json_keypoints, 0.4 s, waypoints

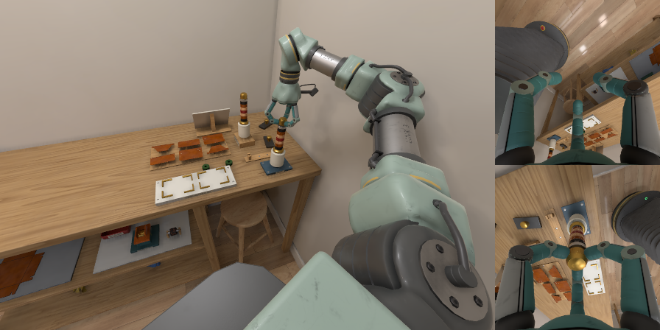R 482 -532 215, 0 0 -100, -41 91 0, 24, tips 0 -21 132, 17 10 131, -17 10 132. L 278 281 302, 0 0 -100, 50 87 0, 55, tips 0 36 146, 31 -18 146, -31 -17 146. Base. Head -39 42. Camera 90 -53 557, 58 -47 -67, -63 -78 0
{"right": {"points": [482.1, -532.3, 334.5, 491.6, -552.1, 214.5, 473.3, -511.7, 214.6], "thumb": [0.0, -21.1, 131.9], "index": [16.8, 9.6, 131.0], "middle": [-17.4, 9.8, 132.0]}, "left": {"points": [278.1, 280.3, 421.9, 296.5, 313.3, 302.0, 259.1, 248.1, 301.8], "thumb": [0.0, 35.7, 146.2], "index": [30.7, -18.0, 146.3], "middle": [-31.0, -17.2, 146.0]}, "base": [0.0, 0.0, 0.000], "head": [-0.676, 0.729]}

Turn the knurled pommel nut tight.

{"right": {"points": [482.9, -530.3, 334.8, 474.8, -542.7, 214.7, 491.5, -518.1, 214.8], "thumb": [0.0, -13.2, 126.9], "index": [7.3, 4.5, 125.0], "middle": [-7.2, 1.9, 124.8]}, "left": {"points": [278.2, 280.3, 421.9, 296.5, 313.3, 302.0, 259.1, 248.2, 301.9], "thumb": [0.0, 35.8, 146.2], "index": [30.8, -18.1, 146.2], "middle": [-31.1, -17.3, 146.0]}, "base": [0.0, -0.1, 0.000]}
